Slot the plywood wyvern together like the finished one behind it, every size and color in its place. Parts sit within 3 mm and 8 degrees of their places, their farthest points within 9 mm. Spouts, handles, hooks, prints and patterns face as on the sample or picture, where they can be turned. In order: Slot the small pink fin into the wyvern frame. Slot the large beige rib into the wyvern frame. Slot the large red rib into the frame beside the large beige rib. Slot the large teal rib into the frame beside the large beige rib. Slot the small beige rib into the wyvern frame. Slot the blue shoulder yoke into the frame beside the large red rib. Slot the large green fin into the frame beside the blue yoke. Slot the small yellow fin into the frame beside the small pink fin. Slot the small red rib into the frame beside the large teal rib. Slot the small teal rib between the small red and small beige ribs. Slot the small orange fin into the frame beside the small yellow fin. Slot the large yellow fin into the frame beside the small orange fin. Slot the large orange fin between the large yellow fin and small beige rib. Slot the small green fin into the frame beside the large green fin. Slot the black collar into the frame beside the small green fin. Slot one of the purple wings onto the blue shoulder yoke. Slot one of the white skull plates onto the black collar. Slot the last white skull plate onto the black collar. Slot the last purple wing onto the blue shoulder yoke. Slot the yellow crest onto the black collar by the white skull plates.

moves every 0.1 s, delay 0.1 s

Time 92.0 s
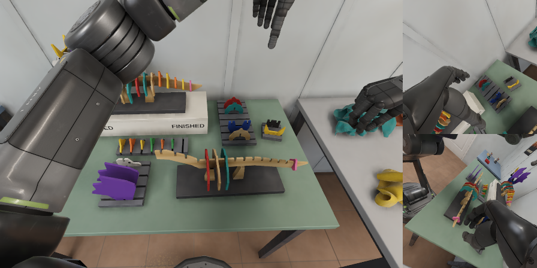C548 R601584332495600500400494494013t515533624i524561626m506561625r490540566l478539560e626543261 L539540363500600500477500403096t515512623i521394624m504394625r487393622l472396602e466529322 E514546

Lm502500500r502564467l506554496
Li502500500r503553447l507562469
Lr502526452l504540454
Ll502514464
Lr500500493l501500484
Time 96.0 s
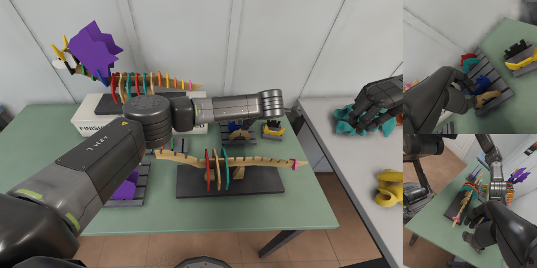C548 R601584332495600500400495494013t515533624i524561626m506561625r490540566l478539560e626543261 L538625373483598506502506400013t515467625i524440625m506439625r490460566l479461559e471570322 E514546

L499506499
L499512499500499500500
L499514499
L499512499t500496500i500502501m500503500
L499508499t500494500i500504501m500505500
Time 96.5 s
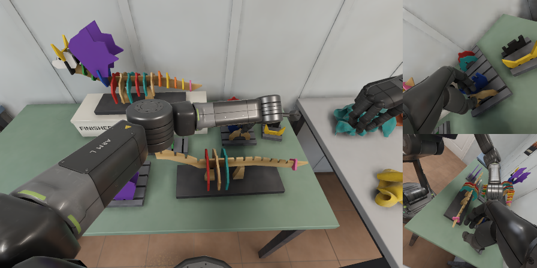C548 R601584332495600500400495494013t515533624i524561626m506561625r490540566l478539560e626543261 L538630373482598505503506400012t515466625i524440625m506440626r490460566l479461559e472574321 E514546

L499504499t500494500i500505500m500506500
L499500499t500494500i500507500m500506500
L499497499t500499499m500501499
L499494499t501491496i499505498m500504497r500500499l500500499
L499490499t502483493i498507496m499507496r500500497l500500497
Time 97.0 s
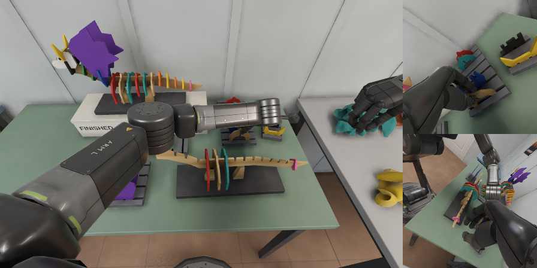C548 R601584332495600500400495494013t515533624i524561626m506561625r490540566l478539560e626543261 L538631373482598505503506400003t515463625i525446626m506445625r490460566l479461559e472574321 E514546

L499481499500501500500t503478491i497508495m499509496
L498473499500503500500i497509496m499508496r500500497
L498470497500509500500r500500497l501499498e487484507
L498472494500516500500l501499498e481484509
L499475490500519500500t502481493r500500497l501499498e478486508
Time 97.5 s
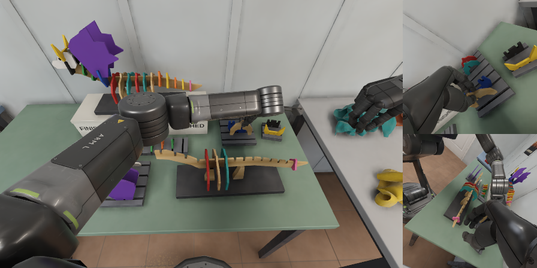C548 R601584332494600500400494494013t515533624i524561626m506561625r490540566l478539560e626543261 L538619372483598508490506401001t515460624i523445625m506445625r490460561l479460555e466568324 E514546

L498477487500519500500r500499497l500500498
L499478484500519500500
L499479481499519500500m500509496r500499497l500500498
L499481479499519500500
L498483479500519500500
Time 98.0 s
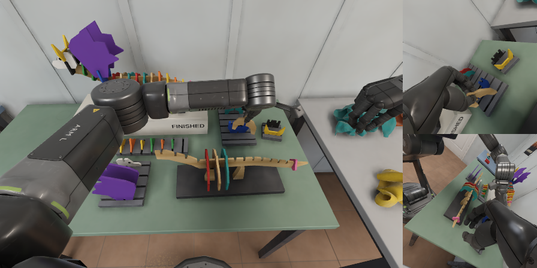C548 R601584332494600500400494494013t515533624i524561626m506561625r490540566l478539560e626543261 L539608364486598513456506410001t515460624i523444626m506444625r490459557l479460552e455563327 E514546

L498484478500519499500r500499499l500499499
L498485477500519499500
L499486476500519500500e484493501
L499487476499519500500e486491501
L499487476499519500500
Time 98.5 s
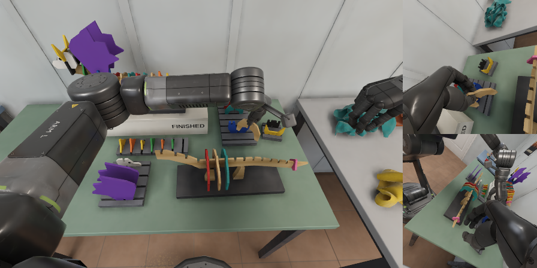C548 R601584332494600500400494494013t515533624i524561626m506561625r490540566l478539560e626543261 L539601352492598517428506431001t515460624i523444625m507444625r490458556l478459552e445560327 E514546

L498488476500519500500
L498488476500519500500
L498489475499519500500
L499491475499519500500
L499494475500519500500
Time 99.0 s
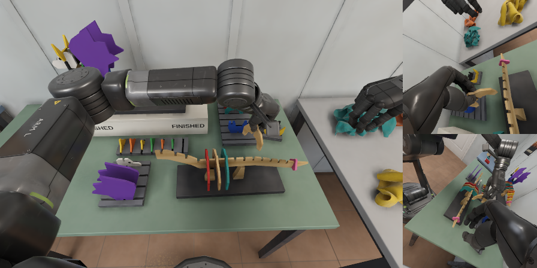C548 R601584332495600500400495494013t515533624i524561626m506561625r490540566l478539560e626543261 L539596340498598518409506460001t515460624i523444625m507444625r490458556l478459552e439558327 E514546

L498499475500519500500
L498506477500519500500
L498515484500518500500
L498522491499516500500
L499523496499510500500e496512498
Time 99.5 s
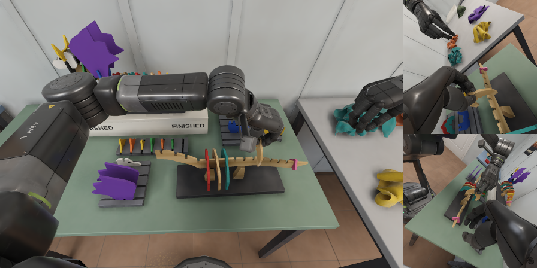C548 R601584332495600500400495494013t515533624i524561626m506561625r490540566l478539560e626543261 L539601330504598518401505492001t515460624i523444625m507444625r490458556l478459552e435562326 E514546

L499519498e498508499
L499510499
L499503499
L499499499
hold
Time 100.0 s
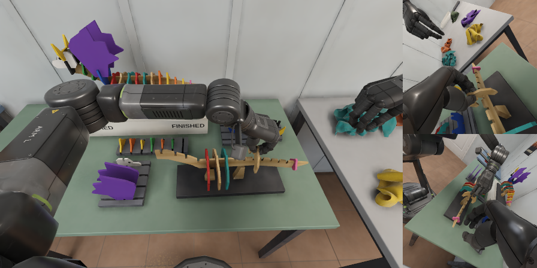C548 R601583332495600500400495494013t515533624i524561626m506561625r490540566l478539560e626543261 L539606330504598518400505495001t515460624i523444625m507444625r490458556l478459552e435564326 E514546

hold
L498501498501500497500
L497503498501500495500
L496504498
L497504499
L499505499
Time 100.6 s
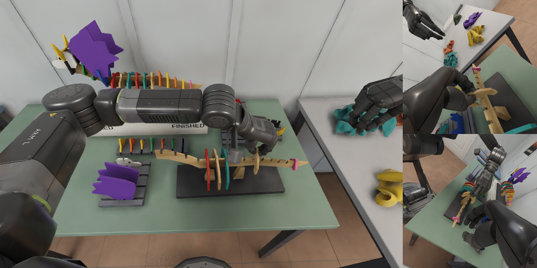C548 R601584332495600500400495494013t515533624i524561626m506561625r490540566l478539560e626543261 L539608330509598518401510495001t515460624i523444625m507444625r490458556l478459552e432566325 E514546

L500505500
L499505499
L498506499
L498507499
L498508500t502482493i499510496m499510495r499499499
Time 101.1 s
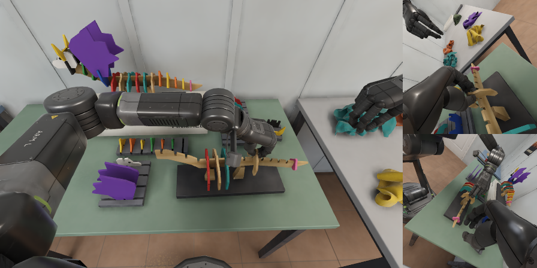C548 R601584332495600500400495494013t515533624i524561626m506561625r490540566l478539560e626543262 L539610330509598519401510495001t514460624i523444625m507444625r490458556l478459552e432568325 E514546

L498509500
L499508500
L499507499
L499506499t503482493i498508497
L498505499
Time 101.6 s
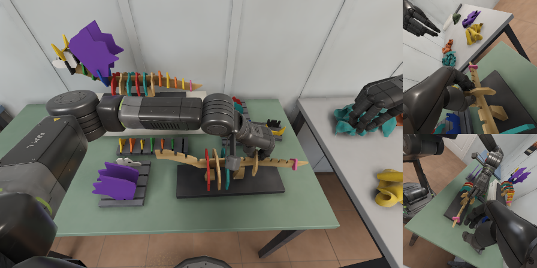C548 R601584332495600500400495494013t515533624i524561626m506561625r490540566l478539560e626543261 L539613330509598519401510495000t513460624i525445625m507444625r490457556l478459551e432570325 E514546

hold
hold
L498502500t503491497i499504499m499505498
L498499500t499500500i499500500m500501500
Lt500501500i500499500m500499500
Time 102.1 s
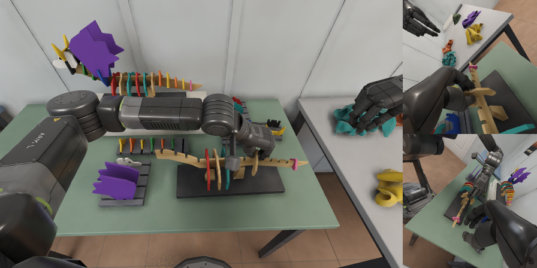C548 R601584332494600500400494494013t515533624i524561626m506561625r490540566l478539560e626543262 L539613330509598519401510495002t513461624i525444626m507444626r490457556l478459551e432569325 E514546

L498498499t500502500i500499500m500499500
L498493499t500502500i500498500m500498500
L499488499t500503500i500497500m500498500
L499489499t500503500i500496499m500497499
Li500498499
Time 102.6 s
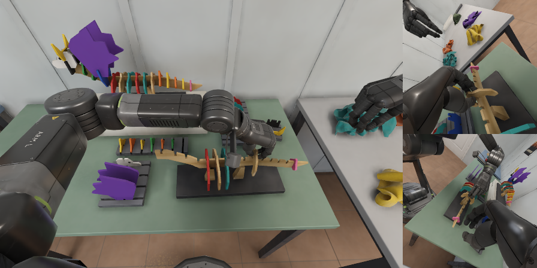C548 R601583332495600500400495494013t515533624i524561626m506561625r490540566l478539560e626543261 L539610330509598518401510495009t513464624i525441625m507440626r490457556l478459551e432568325 E514546

Lt501502500i500499500m500499500r500501502l500501502
Lt502497500i499502500m500503500r501503510l501502508
Lt502495500i499504500m500505500l501502508
Li499505500m500505500
Lt501496500i500504500m499500500
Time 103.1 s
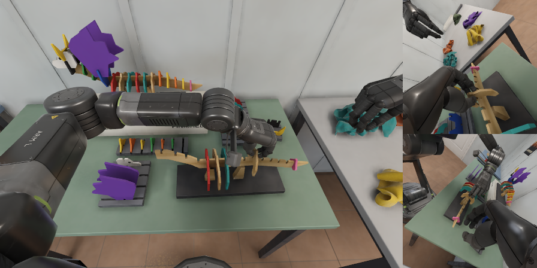C548 R601584332495600500400495494013t515533624i524561626m506561625r490540566l478539560e626543261 L539609330509598518401510495005t515462624i524443625m507442626r491460565l479461559e432568325 E514546

Lt501500500i500499500m499501500
Lt501492497i499503498m499505497r500499499l500500499
Lt502484494i498506497m500509496r500500497l500500497
Lt502479491i498510496m500511494
Lm499510495r500500497l501500497
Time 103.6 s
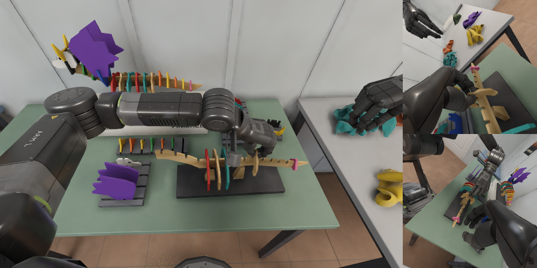C548 R601584332495600500400495494013t515533624i524561626m506561625r490540566l478539560e626543261 L539609330509598518401510495001t515460624i523443625m507444625r491460563l479461557e432568325 E514546

Lt502481492r500500497l501499498
Ll501499498
L499498499r499500497l500500498
L499497499l500500498
L499494499t502482492r500500497l500500498
L499492499
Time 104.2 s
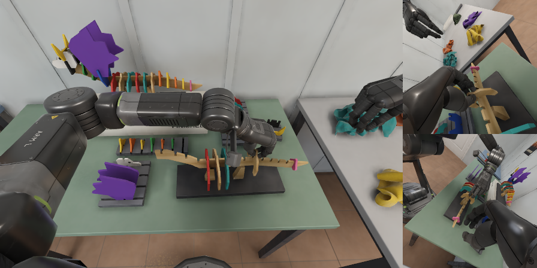C548 R601584332495600500400495494013t515533624i524561626m506561625r490540566l478539560e626543261 L539609330508598518401509495001t515459624i524443625m505444625r490460559l479460554e432567325 E514546

L499490499t501482492r500499498l500499498
L499490499
L499493499
Li498510496r500499499l500499499
hold
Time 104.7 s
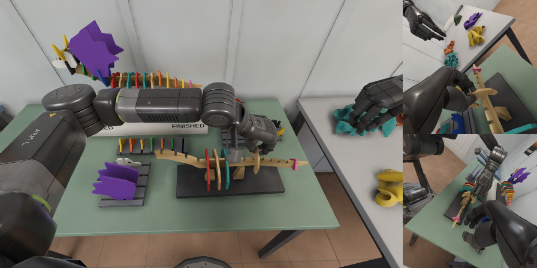C548 R601583332495600500400495494013t515533624i524561626m506561625r490540566l478539560e626543261 L539606330509598518401510495001t515459623i524443625m505444625r490459557l478459552e433566325 E514546

hold
Lr499498499
hold
L498499499500501500500
L498501500500502499500
L497502500499502498500
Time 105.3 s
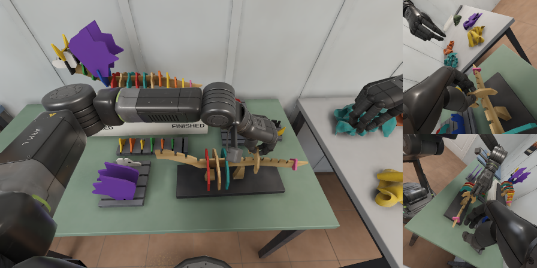C548 R601584332495600500400495494013t515533624i524561626m506561625r490540566l478539560e626543261 L539606330509598518401510496001t515459623i523444625m505444625r490457556l478458551e432566325 E514546

L497504499499502498500
L498504499
L499505500
L499505500
L499505499
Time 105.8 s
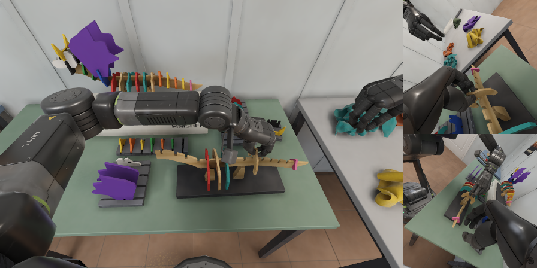C548 R601584332495600500400495494013t515533624i524561626m506561625r490540566l478539560e626543261 L539609330511598517401512498001t514459623i523444625m505444625r490457556l478458551e431568325 E514546

L498507499
L498507500t500482493
L498508500
L498509500
L499508500
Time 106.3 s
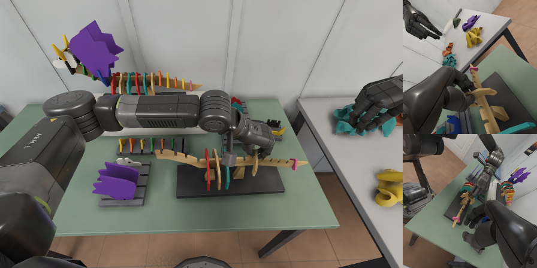C548 R601584332495600500400495494013t515533624i524561626m506561625r490540566l478539560e626543261 L539612330511598517401512498001t512459623i523444624m505443625r490457556l478458551e431570324 E514546

L498507499
L498507499t505482493
hold
L498505499
hold
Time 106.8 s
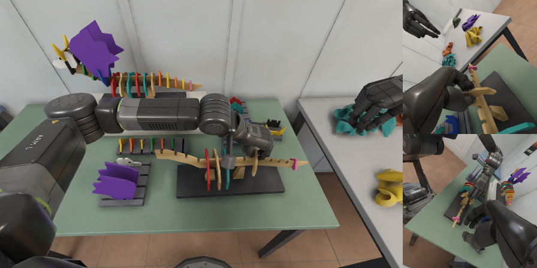C548 R601584332495600500400495494013t515533624i524561626m506561625r490540566l478539560e626543262 L539613330512598518401512498000t511459623i523444624m505443625r490457556l478458551e431571324 E514546

hold
L498502499t503491497i499505499m500505498e500498500
L498499499t500501500i500501500m500501500e500495501
Li500499500m500499500
L498498499t500501500i500498500m500498500
L498492500t500501500i500497500m500498500
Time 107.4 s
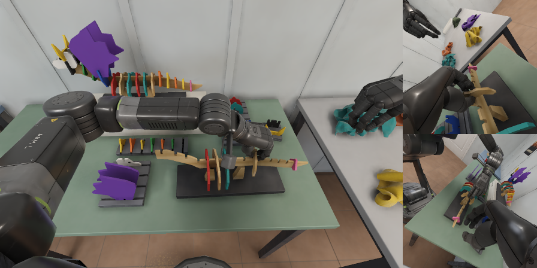C548 R601584332495600500400495494013t515533624i524561626m506561625r490540566l478539560e626543261 L538613330511598517401512498004t510461623i523443625m505442625r490457556l478458551e431569324 E514546

L499487500t500502500m500498500
L499489499
Lt501503500i500501500r500501502l500501501
Lt503503500i500499500r500502504l501502503
Lt504499501i500501501m501502500r500503510l501503509
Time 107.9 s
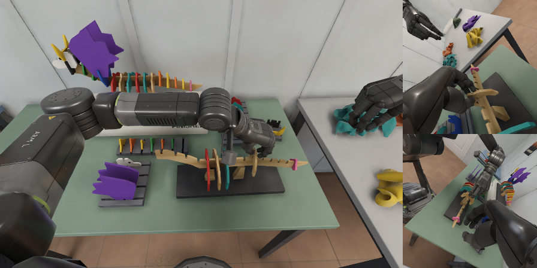C548 R601584332495600500400495494013t515533624i524561626m506561625r490540566l478539560e626543261 L538610330511598517401512498009t511464623i523441625m505440625r490458557l478459551e431568325 E514546

Lt504497501i500503501m501505500
Lt502497501
Lt501495500i500506500m500505500
Lt500499500m500501500
Lt501490497i499506498m500504498r500499499l500499499
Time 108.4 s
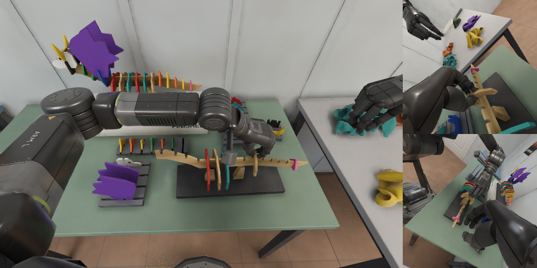C548 R601584332495600500400495494013t515533624i524561626m506561625r490540566l478539560e626543261 L538609330511598517401512498004t515462625i524444626m506444626r490460566l479461560e431568325 E514546

Lt502481492i498509495m499508495r500500497l501500497
Lt503475489i497511494m499511494
Lr500500497l501499497
Li497513495m499512494r500500497l501499497
hold
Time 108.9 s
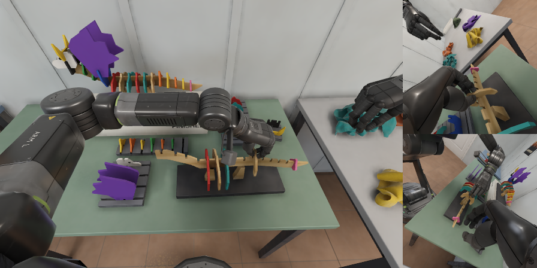C548 R601584332495600500400495494013t515533624i524561626m506561625r490540566l478539560e626543261 L538610330511598517401512498000t515460624i523445625m506444625r490460562l479461557e431568325 E514546

L499497499r500500497l500500498
L499496500
L499494500r500499497l500500498
L499491499
L499489499r500499498l500499498
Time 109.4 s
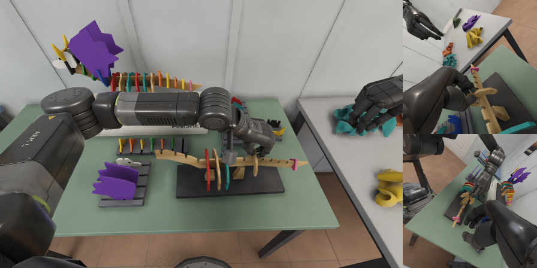C548 R601584332495600500400495494013t515533624i524561626m506561625r490540566l478539560e626543261 L538609330511598517401511498000t515460624i523445626m505445625r490460559l479460553e431567325 E514546

L499490499
hold
L499498499r500499499l500499499
hold
hold
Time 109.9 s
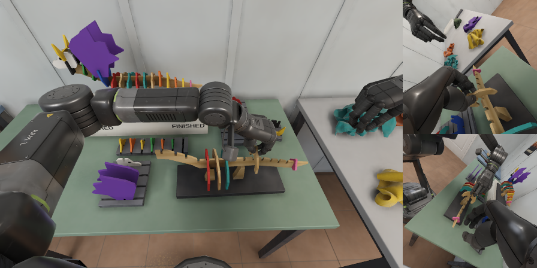C548 R601584332495600500400495494013t515533624i524561626m506561625r490540566l478539560e626543261 L539606330511598517401512498000t515460624i523445626m505445625r490459557l478459552e431566325 E514546

Lt502477490r500499499
L499500498502500501500
L500502497504499504500
L501503497504499504500
L500503498
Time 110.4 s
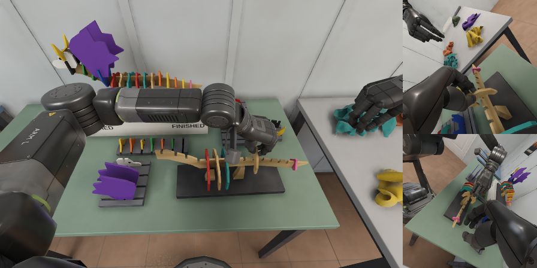C548 R601584332495600500400495494013t515533624i524561626m506561625r490540566l478539560e626543261 L539607329507597521400508498000t514460624i523445626m505445625r490458556l478458551e433565326 E514546

L498504499501500501500
L498505499
L499505499
L499505500
L498506500
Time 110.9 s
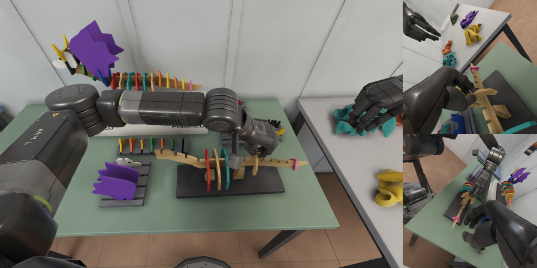C548 R601584332495600500400495494013t515533624i524561626m506561625r490540566l478539560e626543261 L539609329507597522400507498000t514460624i523445626m505445625r490458556l478458551e434566326 E514546

L498506500
L498507500
L498508500
L498509500
L498509500
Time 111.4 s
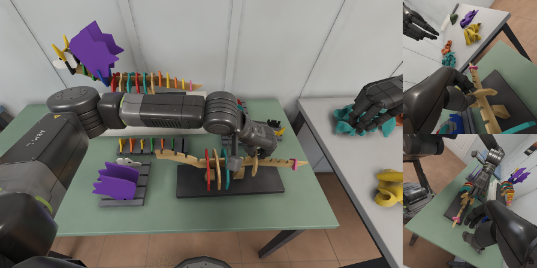C548 R601584332495600500400495494013t515533624i524561626m506561625r490540566l478539560e626543262 L539611329507597522400507498000t514460624i523445626m505445625r490458556l478458551e434568326 E514546

L498508500
L498508500
L498508500
hold
hold
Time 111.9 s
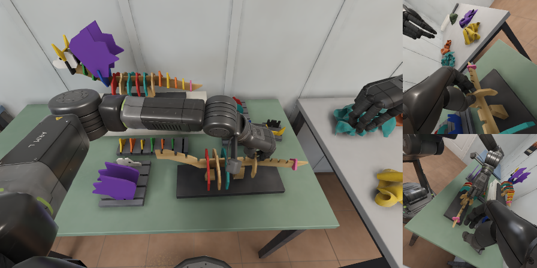C548 R601584332495600500400495494013t515533624i524561626m506561625r490540566l478539560e626543262 L539613330507597522400507498000t514460624i523445626m505445625r490458556l478458551e434569325 E514546

L498502500t501488496i499507498m501506498
L498499500t501500500i500501500m500501500
Lt500501500i500499500m500499500
L498499500t500501500i500498500m499499500
L498498500t500501499i500498499m499498499
L498496500t500503500i500497500m500497500
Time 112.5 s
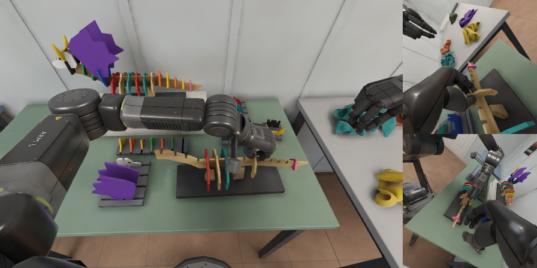C548 R601584332495600500400495494013t515533624i524561626m506561625r490540566l478539560e626543261 L539613329506597522400507498005t514462624i524443626m505443626r490458556l478458551e433568325 E514546

L499490502496499500500t500504499i499496499m500496499
L499484503492499500500t500503500i499497500m500497500
L502482503490499500500t500502500i500498500m500499500r500502502l500501501
L505484503490499500500i501500500m501501500r500502506l500500503
R499499499 L508489502490499500500t501501501r500500505l500501503
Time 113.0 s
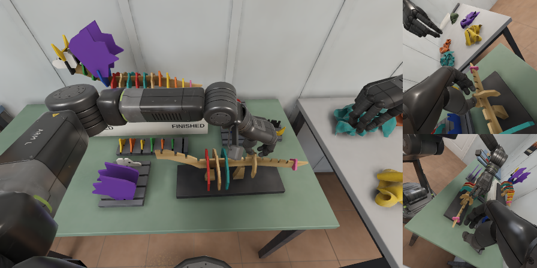C548 R601584332495600500400495494013t515533624i524561626m506561625r490540566l478539560e626543261 L539607330506599511400506495012t514466624i523439625m504439625r490459557l478459552e435565326 E514546

L509496501491499500500m501500500r500501504l501502506
L506501500494500499500m501500500r500500502e507500501
L501504500r500500502l500500503
L497504500500500500500r500500502l500500502
L496504499r500500502
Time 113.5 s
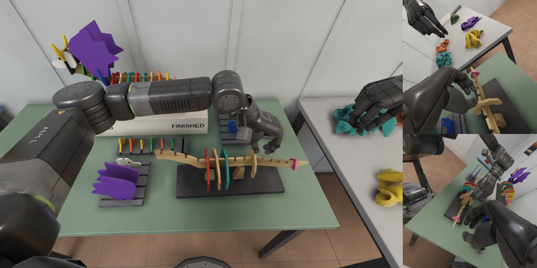C548 R601584332495600500400495494013t515533624i524561626m506561625r490540566l478539560e626543261 L542607331506600500400506494013t515467625i524439625m506440625r490459563l478460558e437565326 E514546

L497504499r500500502
L499505499r500500502l501500501
L499504499
Lt500501500
hold
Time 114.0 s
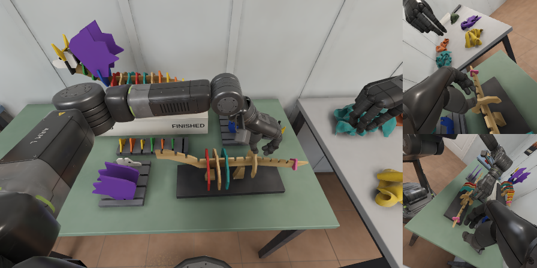C548 R601584332495600500400495494013t515533624i524561626m506561625r490540566l478539560e626543262 L542608331506600501400506494012t515466624i524439625m506440625r490459566l479461560e437566326 E514546

hold
L498506499
L498509499t500502500
L498511499
L498511499
Lt501502501
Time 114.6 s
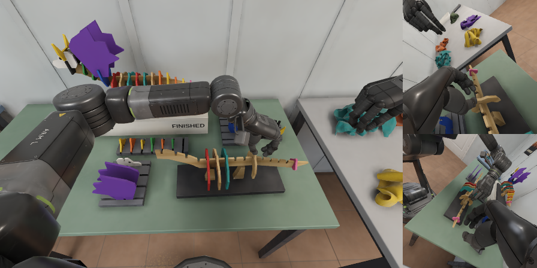C548 R601584332495600500400495494013t515533624i524561626m506561625r490540566l478539560e626543262 L542610331506600500400506494012t515466624i524439625m506440625r490459566l479461560e437567326 E514546

L498506499
hold
Lt501503501
hold
L499502499
L499495499t501504502
L498489503500496500500
L498486510500489499500t500501501
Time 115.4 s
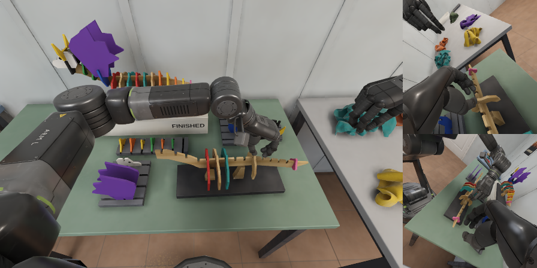C548 R601584332494600500400494494013t515533624i524561626m506561625r490540566l478539560e626543261 L542609331505600500400505494015t515469625i524439625m506440625r490459566l479461560e437566326 E514546

L497491517500484499500t500498499
L496498521500482500500
L496503524500482500500
L497506524500482500500
L498507524501482500500
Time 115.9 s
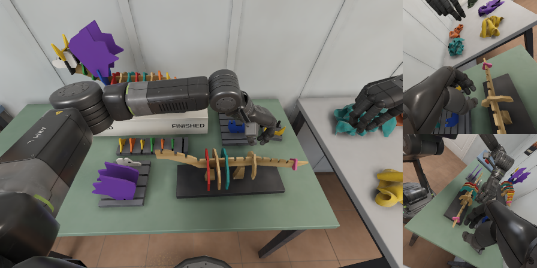C548 R601583332495600500400495494013t515533624i524561626m506561625r490540566l478539560e626543261 L541607341506600502407506465013t516467624i524439625m506440625r490459566l479461560e437566326 E514546

L498507523501481500500
L497507523500481500500e507501500
L497507523500482500500e507501500
L497506524501482500500e509502500
L497507523501482500500e510504500
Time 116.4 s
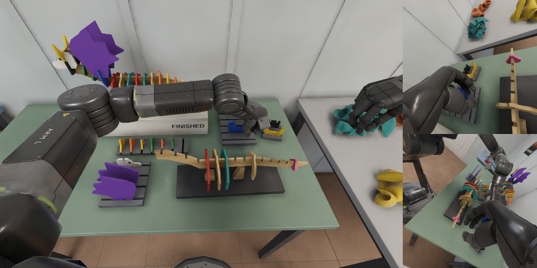C548 R601584332495600500400495494013t515533624i524561626m506561625r490540566l478539560e626543261 L540612354505600503424506436013t516467624i524439625m506440625r490459566l479461560e440567326 E514546

L497506523501482500500
L497507523500482500500
L497507523500481500500
L497507524500481500500
L497507523501482500500
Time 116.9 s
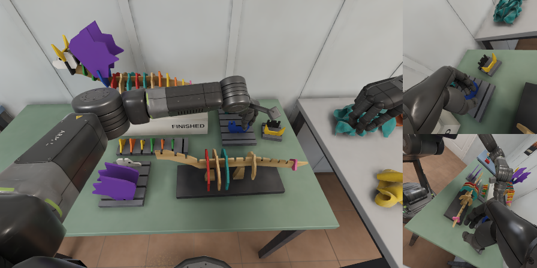C548 R601584332495600500400495494013t515533624i524561626m506561625r490540566l478539560e626543261 L539616367503600505449505414013t516467624i524439625m506440625r490459566l479461560e447570326 E514546

L497508523501482500500
L497510522501482500500
L498512520500482500500
L498515518500481500500e523503496
L498518515501481500500
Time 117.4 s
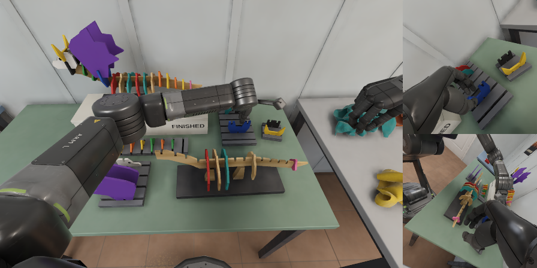C548 R601584332495600500400495494013t515533624i524561626m506561625r490540566l478539560e626543261 L538622379501600505480505402013t516467624i524439625m506440625r490459566l479461560e458572325 E514546

L498518511501484500500
L498517505500488500500
L498511502500492500500
L499505500
L499500499
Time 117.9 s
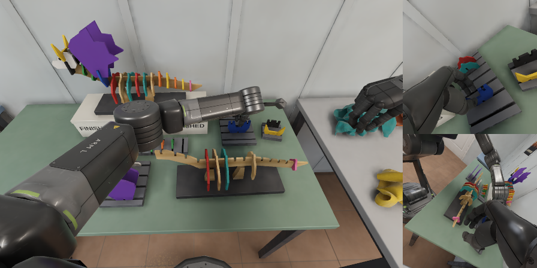C548 R601584332495600500400495494013t515533624i524561626m506561625r490540566l478539560e626543261 L537631383500600505503505400013t516467624i524439625m506440625r490459566l479461560e465575322 E514546

L499499499
hold
L499500499
L499505499
L499510499501500499500
